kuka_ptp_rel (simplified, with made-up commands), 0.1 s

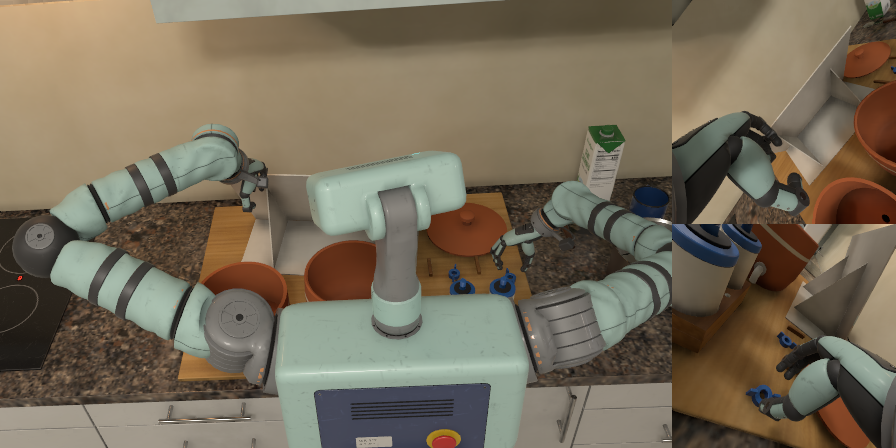R joints 49 69 -56 86 136 -70 -40, 486 -282 60, -11 4 -99, 28 96 1, 37, tips 13 15 105, 18 64 106, 3 65 105. L joints 111 97 -81 132 116 -79 71, 412 236 345, 0 0 -100, -97 25 0, 26, tips 14 -13 90, 13 -65 91, 5 -36 62. Torso joints 343. Base. Camera -557 34 1127, 75 5 -66, 0 -100 -7

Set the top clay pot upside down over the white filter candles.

R: PTP_REL {A1 0.15, A2 1.15, A3 0.01, A4 1.89, A5 -0.58, A6 1.19, A7 2.07}
R: GRIP(30.4)
R: SET_thumb({thumb_x 0.3, thumb_y 6.3, thumb_z 0.0})
R: SET_index({index_x 0.0, index_y -6.5, index_z 0.1})
R: SET_middle({middle_x 1.0, middle_y -5.1, middle_z 0.0})
L: GRIP(25.6)
